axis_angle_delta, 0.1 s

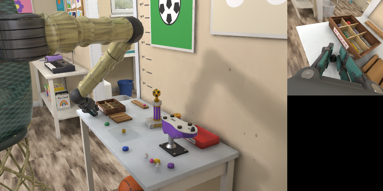R 756 124 796, 74 21 -64, 27 -96 -1, 21. Base. Camera -407 -877 1344, 84 46 -29, 48 -88 -3

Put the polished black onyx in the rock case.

position: 0.1 0.0 0.9; rotation: -0.57 -0.82 0.04 0.1; gripper: 0.0
base: 0.0 0.0 0.0
